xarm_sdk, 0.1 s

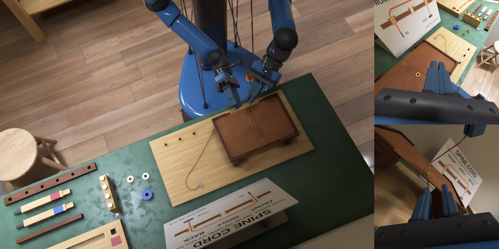R 469 -131 112, 100 -8 1, -5 -56 83, 22. L 524 -105 239, 41 -71 -57, -87 -50 -1, 3. Base. Camera 997 -394 1375, -38 5 -92, 36 93 -10
right.set_servo_cartesian([469.3, -131.1, 111.6, 89.7, -34.2, 85.9])
right.set_gripper_position(201)
left.set_servo_cartesian([524.5, -104.8, 238.6, -179.4, -55.2, -60.8])
left.set_gripper_position(29)
base.move(0.0, 0.0, 0.0)

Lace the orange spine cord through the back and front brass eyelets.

right.set_servo_cartesian([471.7, -135.5, 128.6, 89.5, -12.6, 85.2])
left.set_servo_cartesian([524.6, -104.6, 238.5, -179.4, -55.2, -60.8])
left.set_gripper_position(34)
